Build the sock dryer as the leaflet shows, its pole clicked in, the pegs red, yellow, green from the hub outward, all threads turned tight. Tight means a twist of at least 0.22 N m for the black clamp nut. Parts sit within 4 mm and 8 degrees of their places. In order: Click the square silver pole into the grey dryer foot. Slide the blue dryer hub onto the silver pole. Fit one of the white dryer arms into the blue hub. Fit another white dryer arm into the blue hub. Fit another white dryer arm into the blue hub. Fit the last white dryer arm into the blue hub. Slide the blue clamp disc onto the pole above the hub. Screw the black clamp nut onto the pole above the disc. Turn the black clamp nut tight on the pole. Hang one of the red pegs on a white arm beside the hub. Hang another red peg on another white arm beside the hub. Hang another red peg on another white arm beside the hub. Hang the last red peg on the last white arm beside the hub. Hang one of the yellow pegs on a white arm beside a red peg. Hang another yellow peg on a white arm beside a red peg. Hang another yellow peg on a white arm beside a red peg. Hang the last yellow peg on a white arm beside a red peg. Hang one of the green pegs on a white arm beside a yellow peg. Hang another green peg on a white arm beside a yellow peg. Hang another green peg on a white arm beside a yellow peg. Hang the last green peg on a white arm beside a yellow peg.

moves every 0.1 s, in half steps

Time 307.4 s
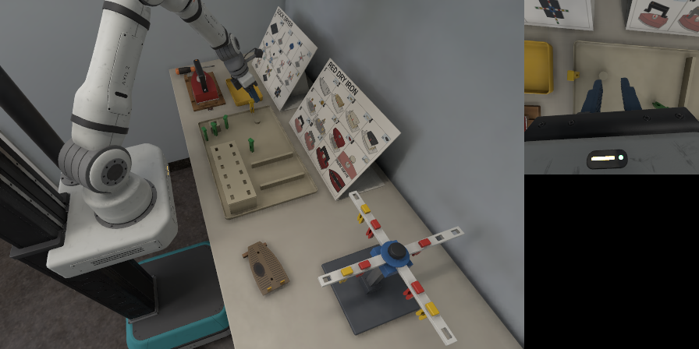C552 R486670481536593510542493410028e434549418

R448536603514528496500
R465538572511518498500
R482534540507510498500
R495520515
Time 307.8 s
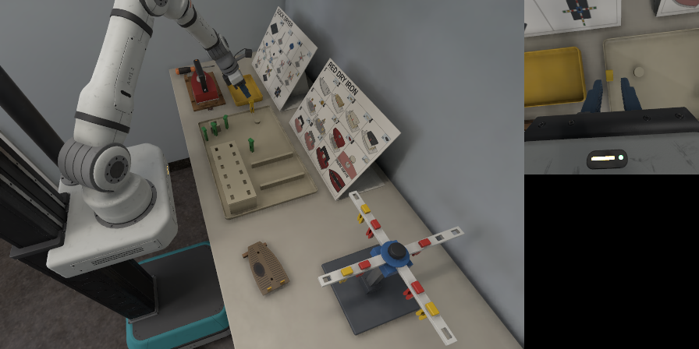C552 R478676497539591511529499404028e430559429

hold
hold
hold
R504508499500502500500
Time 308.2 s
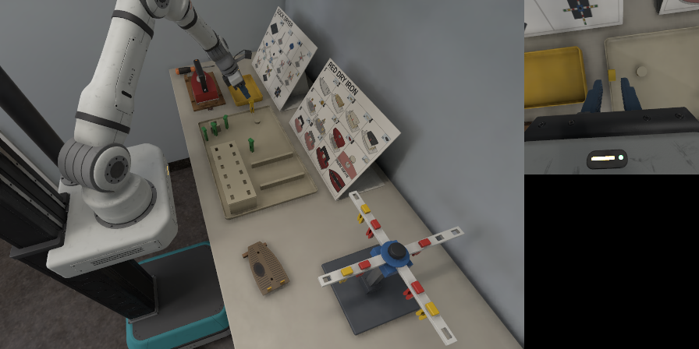C552 R478678498539591511528500404028e430559430

R510520501
R515534505500502500500
R517540506500502500500
R514534503
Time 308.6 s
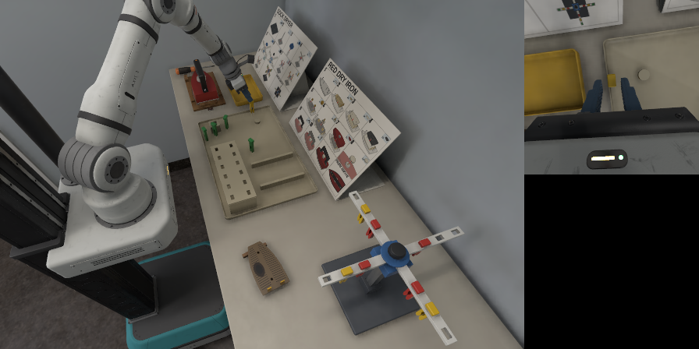C552 R481684499539591511527500404028e433564433

R509522503
R504510501
R502504501
hold
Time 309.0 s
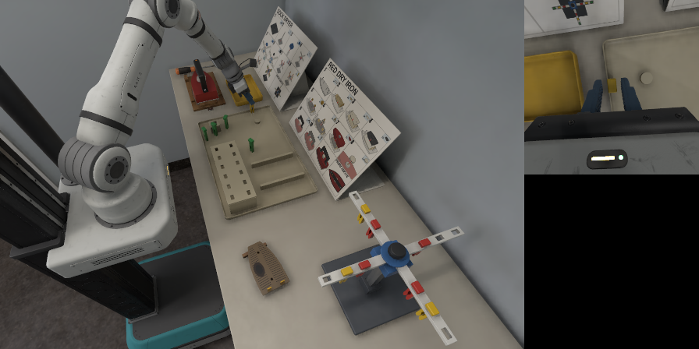C552 R482687499540591511527500404028e434567434

R501500498500500500472
hold
hold
hold
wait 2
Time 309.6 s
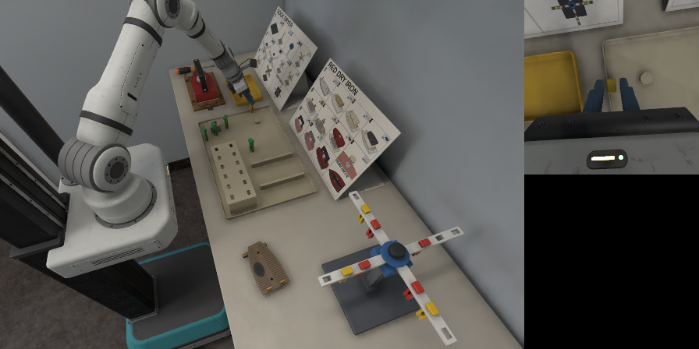C552 R482687499540591511527500404025e434567434

hold
hold
hold
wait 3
R504486495
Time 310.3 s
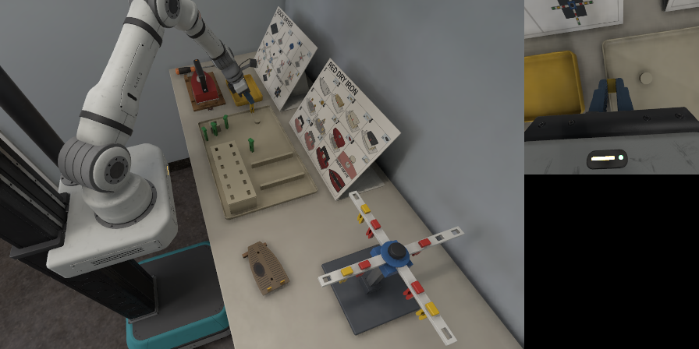C552 R482687499540591511527500404013e434567434

R510472482
R531460452
R550460420
R566460398
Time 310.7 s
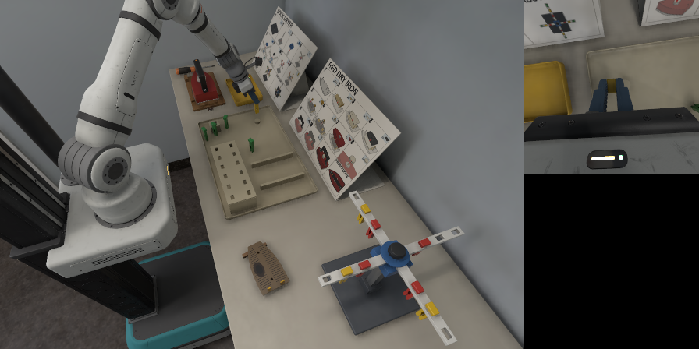C552 R489680487540591511527500404013e436559427

R571460391
R572460387500500500500
R573460385500498500500
R573462385
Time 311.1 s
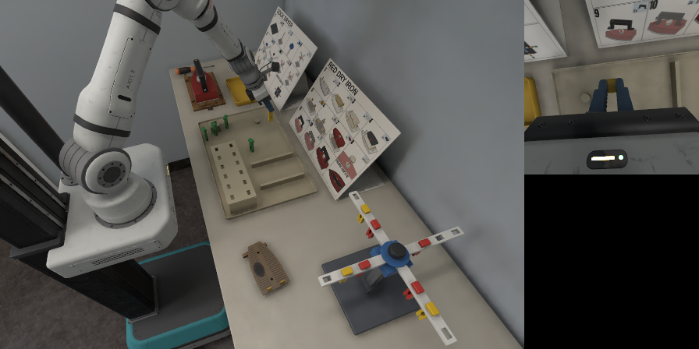C552 R504672464539591512528500404013e443548412

R573462385
R572462387
R572460387
R572460387500500500500
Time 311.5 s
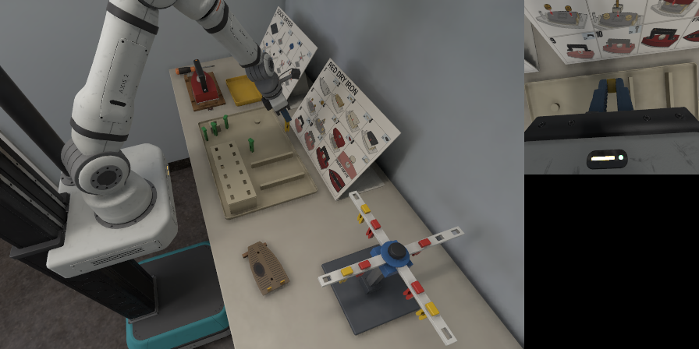C552 R518664440539591512528500404013e448541397

R573462385
R573462385
R573462385498498499500
R574460388
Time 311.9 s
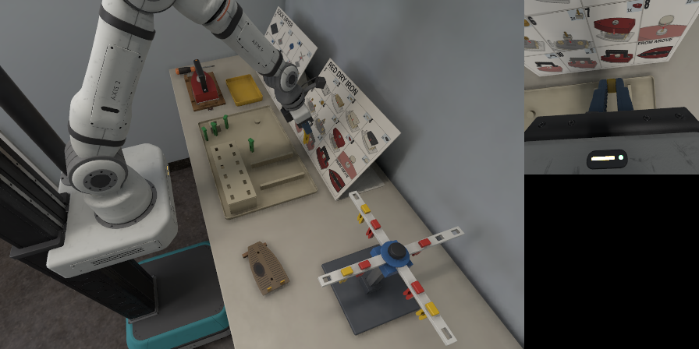C552 R533656416539591512528500404013e451537382

R574460388
R575460386500498500500
R573462385
R573462385
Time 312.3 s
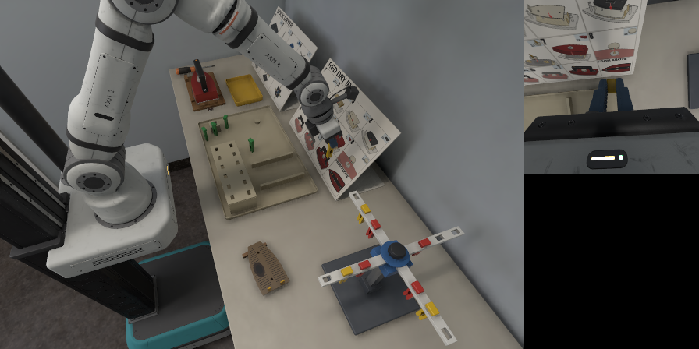C552 R547648392539591512529501404013e454536370

R572462387
R574462388
R575462386
R575462386
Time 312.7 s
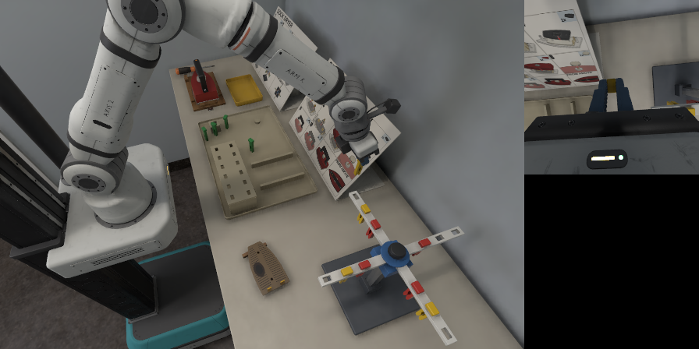C552 R562640369539591512529500404013e459538359

R573462385500498500500
R572462387
R573462385
R575462386
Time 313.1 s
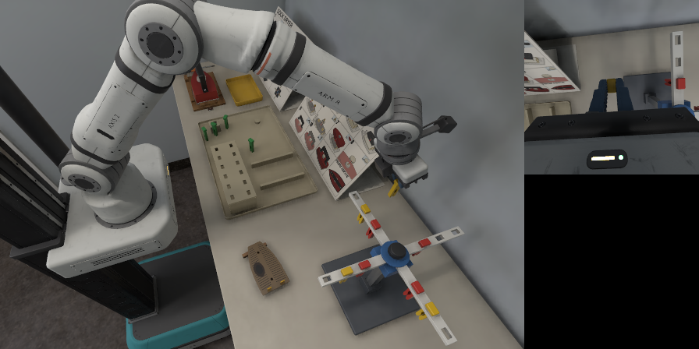C552 R576632345538591513530500405013e467544349

R575464386
R572468389
R567478396499498497500
R549496424
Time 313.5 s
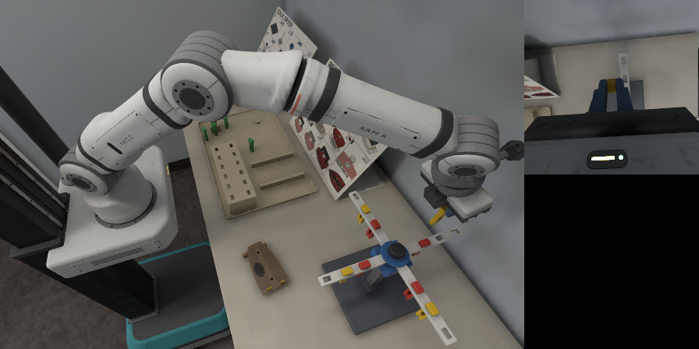C552 R590627322539591513531500405013e477557338

R528514455
R512512483
R504504495
hold
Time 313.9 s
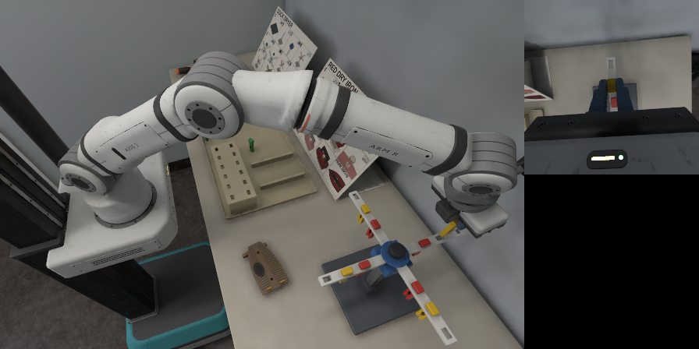C552 R592629319539591512531500405013e480562335

hold
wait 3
R497498501
hold
hold
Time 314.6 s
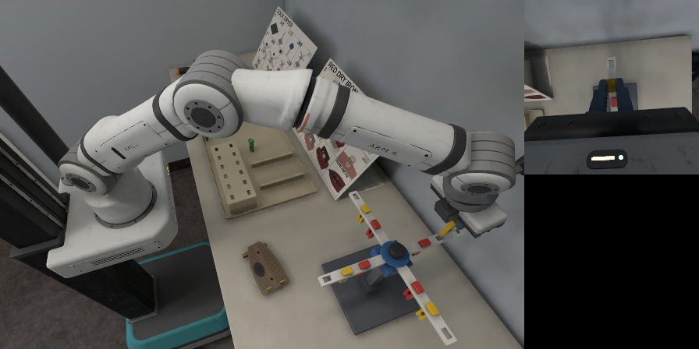C552 R592629319539591512531499405013e480562335

R500500500
hold
R500506500
R501514498500498500500
R501526498
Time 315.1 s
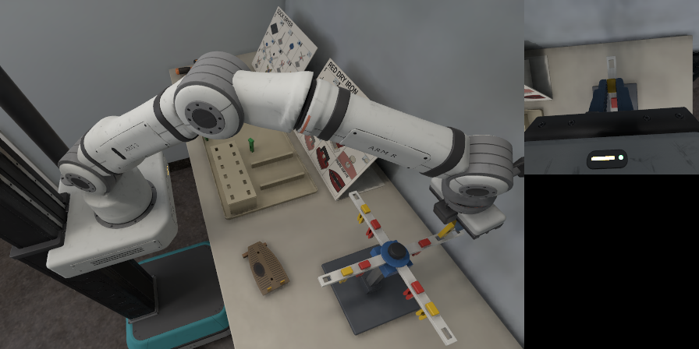C552 R592631319539591513532499405013e480562335

R501534498
R500544500499500497500
R499556502
R499556502
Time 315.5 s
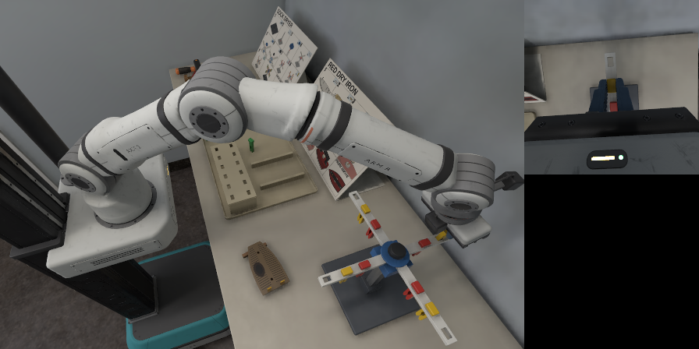C552 R592641319540591512532499405013e482564334

R500544500
R500526500
hold
hold
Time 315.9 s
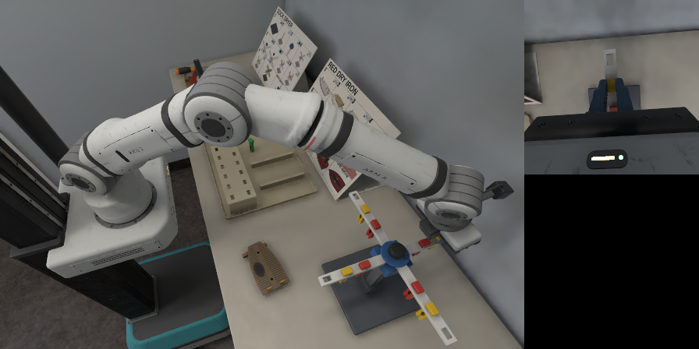C552 R592645319540591512532499405013e483566334

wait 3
R500498500500500500510
R500498500500500500509
hold
R498500499
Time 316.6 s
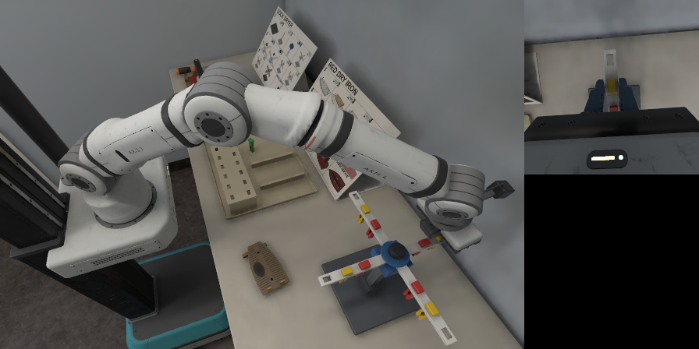C552 R592645319540591512532499405022e483566334

hold
hold
hold
R500484500
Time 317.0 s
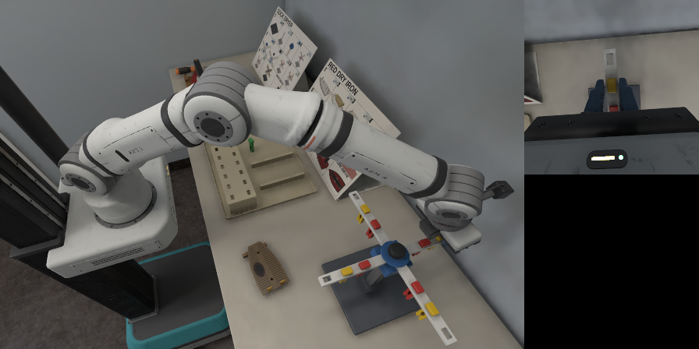C552 R592645319540591512532499405022e483566334

R494468506501502503506
R471460530502508505500
R444468559504514508500
R423480584505520510500
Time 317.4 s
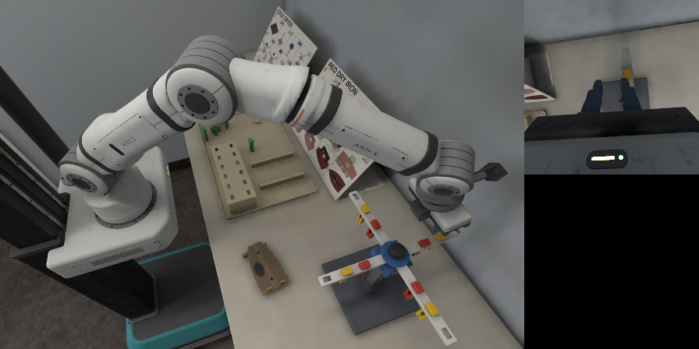C552 R585638327537592512526502403028e478558338

R410492596506522513500
R404502601506524515500
R403506600506526515500
R403510600506526513500
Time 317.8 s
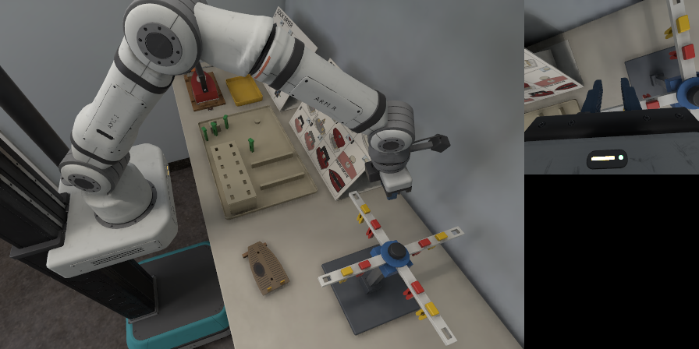C552 R566639348531595509508507401028e466544348

R403516598504526512500
R405522599504526514500
R407528599504526514500
R407534599504526514500
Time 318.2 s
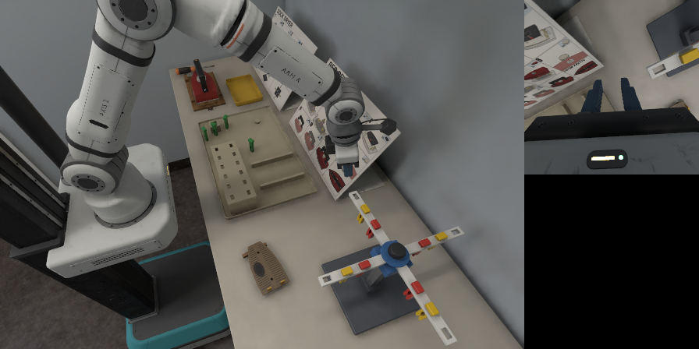C552 R547644369525597507488510401028e457536358

R406538597504526514500
R406538597504526514500
R408540596502528511500
R408540596501528511500
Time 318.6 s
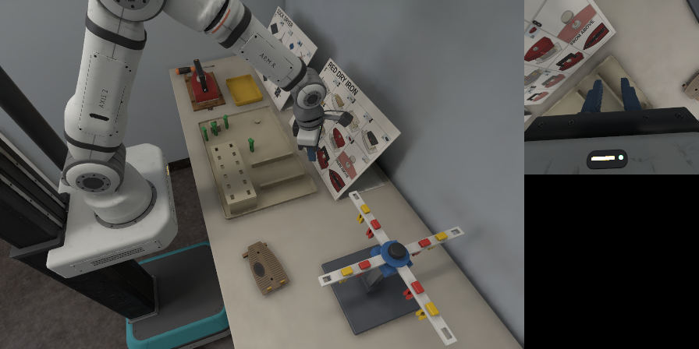C552 R529652389518598505469511406028e451534367

R408540596502528511500
R408540596502526511500
R408540596500526513500
R408540597500528513500
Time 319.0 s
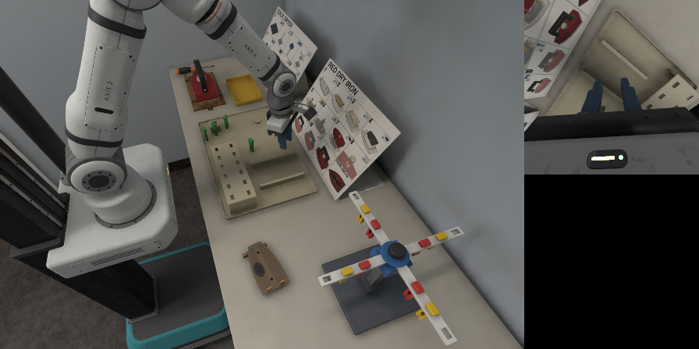C552 R510660409511599503451508413028e448534378

R408540597501528511500
R408540596501528511500
R411540594499526510500
R416544592499526510500
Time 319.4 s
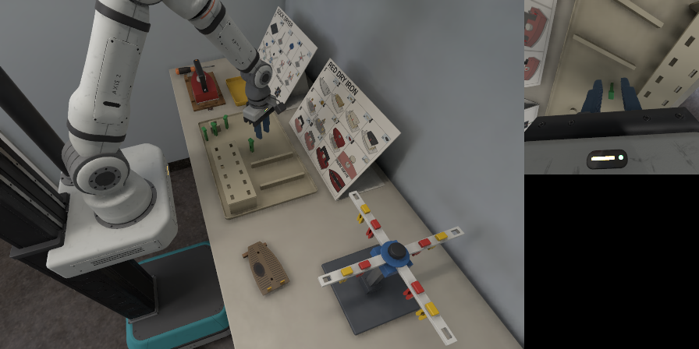C552 R492669429504600500435503424028e446537391

R424548582499524508500
R445546557500516506500
R470538532501508504500
R490522511501504503500
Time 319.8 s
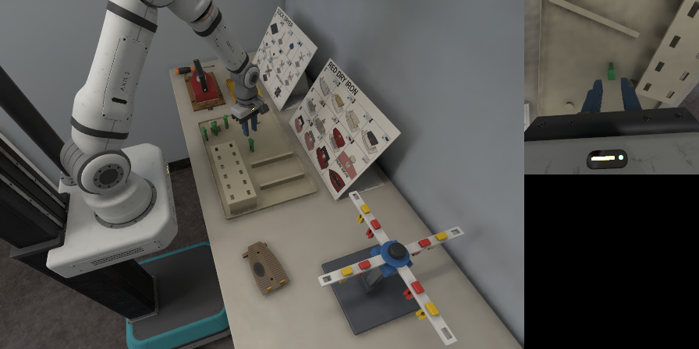C552 R483678440500600500427500432028e445542402

R499508504
hold
hold
R500510500500504500500
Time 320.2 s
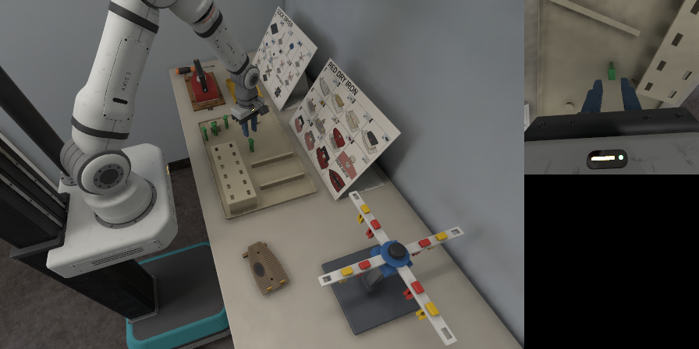C552 R483678440500600500427500432028e446543402

R500522500500506500500
R500536500500508500500
R502544501500508500500
R501540498
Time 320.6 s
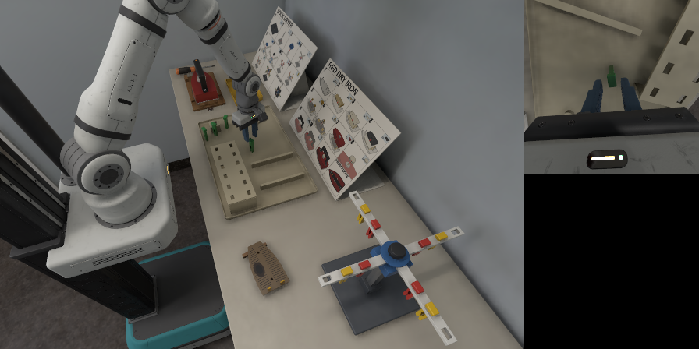C552 R483685440500600500423500436028e449547405

R500528500
R498514499
hold
hold
R500498500500500500472
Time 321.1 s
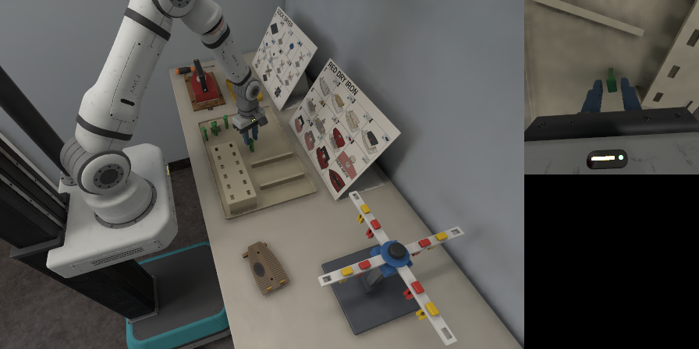C552 R483689440500600500423500436028e450549407

hold
hold
hold
hold
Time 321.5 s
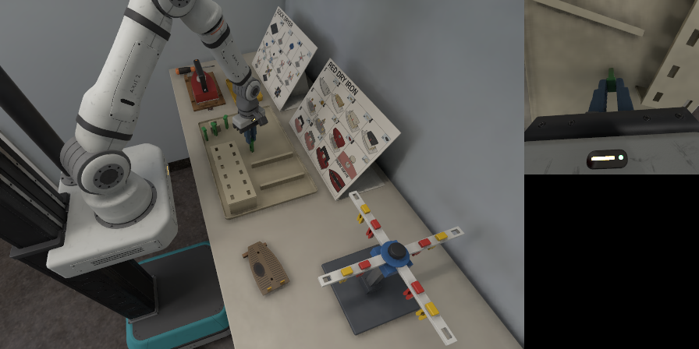C552 R483688440500600500423500436013e450549407

hold
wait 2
R500482500
R504458495
R518428477500502500500
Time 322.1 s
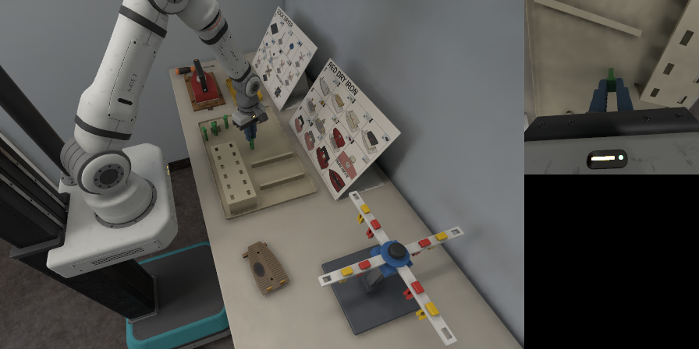C552 R483685440500600500423500436013e449547405

R538412452500506500500
R557416426500510500500
R570430407500510500500
R578440400500512500500
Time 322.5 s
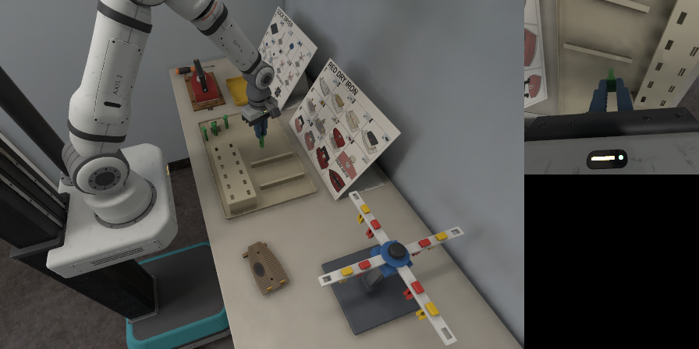C552 R495667423500600501419501441013e447537391

R579442398498512499500
R579442398498512499500
R579442398498510499500
R581442399500512500500
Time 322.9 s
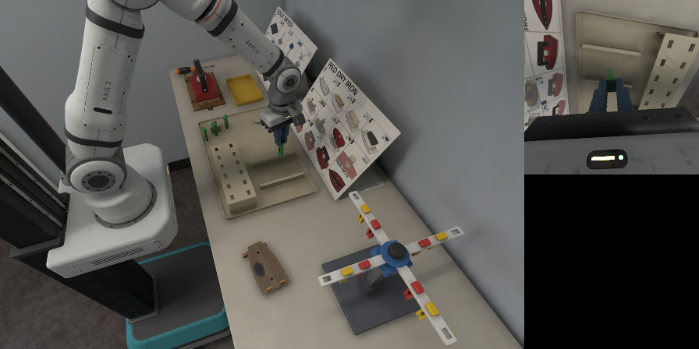C552 R511655402500600501414500448013e448533377

R581444399498512499500
R581444399498512499500
R581444399498512499500
R581444399500512500500
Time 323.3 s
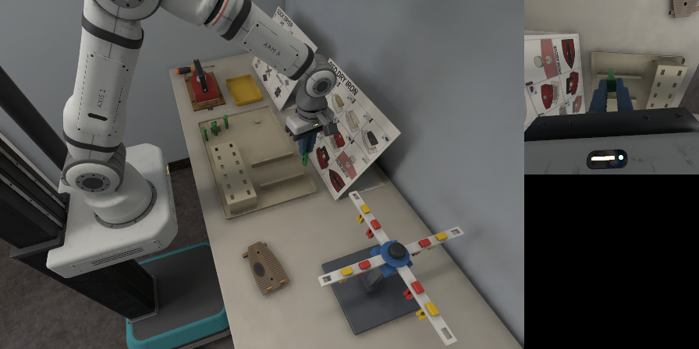C552 R526643381500600501410500456013e450533367

R579444398500512500500
R579444398498512499500
R579444398498512499500
R578450400498510499500
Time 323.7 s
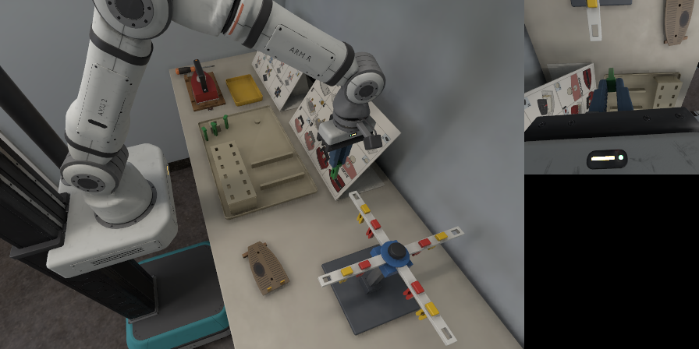C552 R542631360500600500407500464013e456536358

R571462408500510500500
R552486433500508500500
R533506460
R514510484498502499500
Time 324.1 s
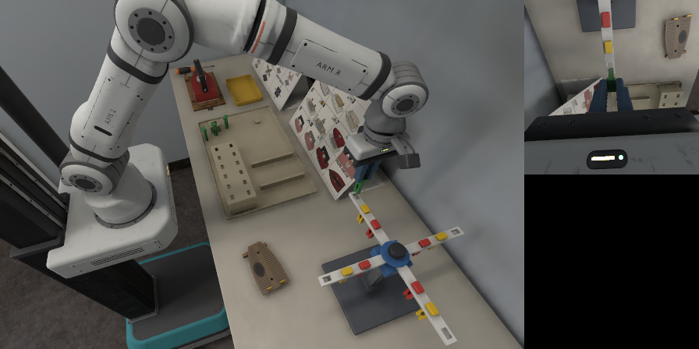C552 R552629347500600501405500468013e463541352

hold
hold
hold
R501510503
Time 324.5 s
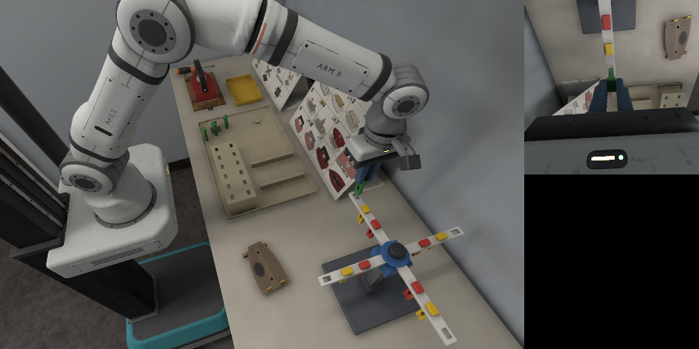C552 R552629347500600500405500469013e464542352

R501520503502500501500
R501532503
R500538500
R498552499
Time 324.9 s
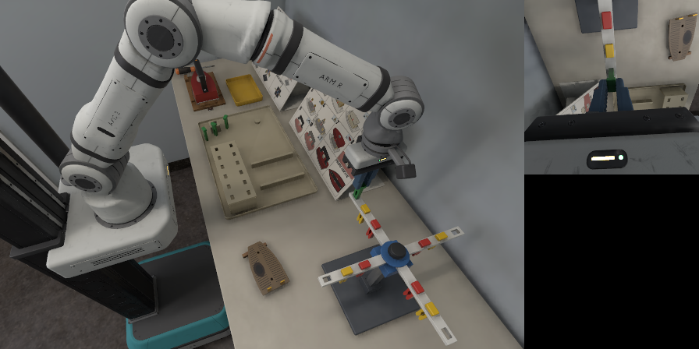C552 R552636347500600501405500468013e466543352

R500558500
R500550500
R498534499
R498516499
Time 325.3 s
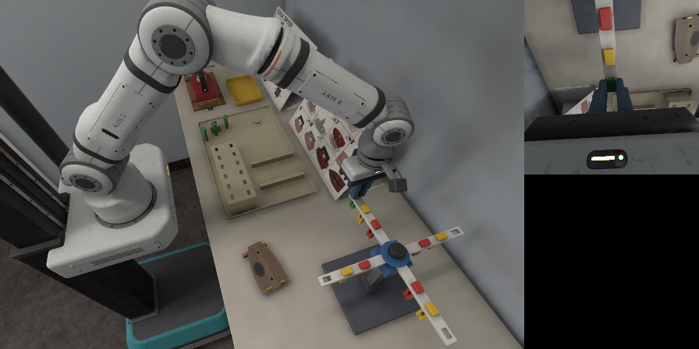C552 R552645347499600501405500468013e469546351

hold
R500500500
hold
R500500500500502500510
R500498500500502500509
hold
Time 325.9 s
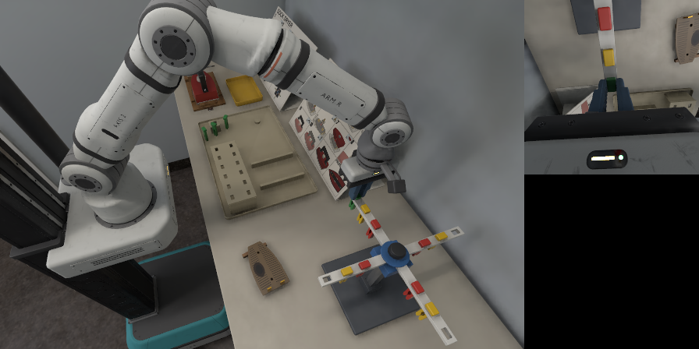C552 R552646347500600501405500469014e469546351

hold
hold
hold
R497484501
R494470506500498500506
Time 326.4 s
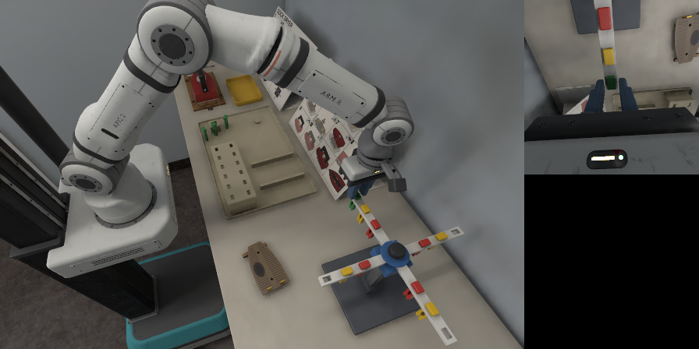C552 R552645347499600501405500469022e469546351

R472470526
R445484549500496500500
R420502572500494500500
R406518584500494500500
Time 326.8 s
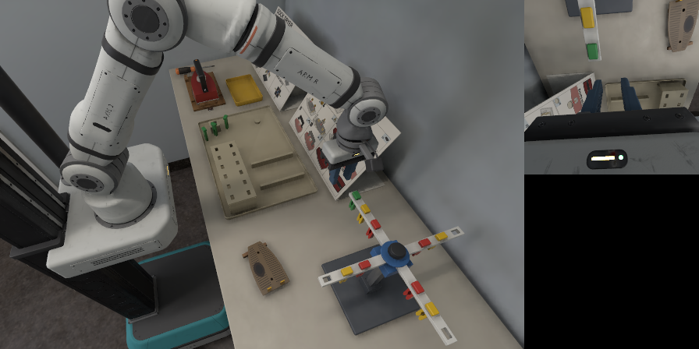C552 R540642359500600501406500466028e461539356

R399528590500494500500
R399528590500494500500
R399528590500494500500
R401528591500494500500
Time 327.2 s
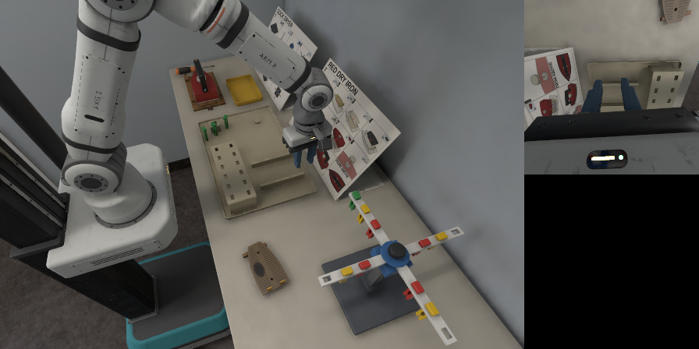C552 R520648378501600500407501462028e450532363

R405528592501494503500
R408528596501494503500
R413528601500494500500
R418528605500494500500
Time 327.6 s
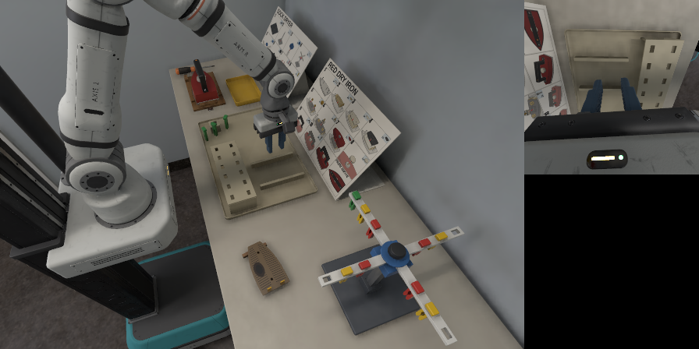C552 R502654398501600500409500458028e442530372

R421528608502494501500
R423530609502494501500
R419528608500494500500
R414528604499494502500
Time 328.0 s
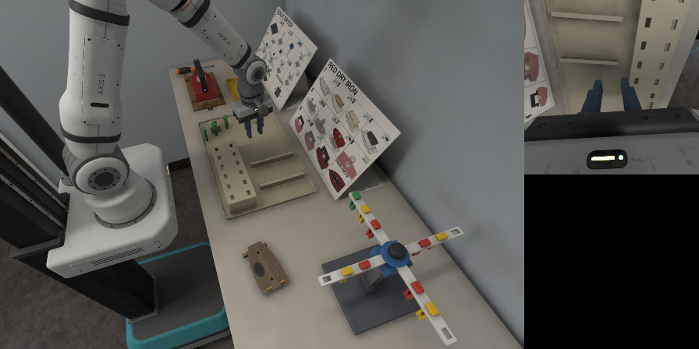C552 R488659418501600500411500455028e438530383

R410528598501494503500
R406528595502494501500
R399528590502494501500
R395528585502494501500
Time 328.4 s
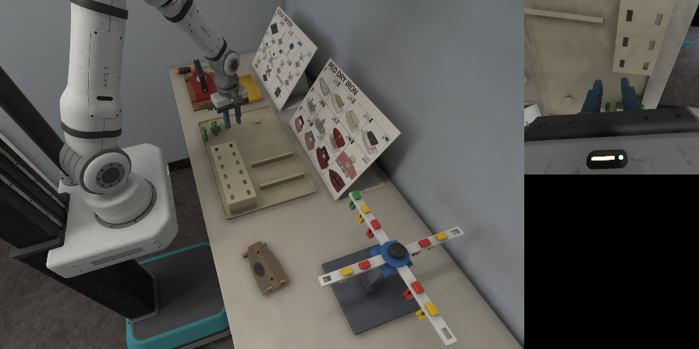C552 R469665438500600500413500451028e433533395

R389528576502494501500
R388528569500494500500
R388534561500494500500
R398540556502494501500
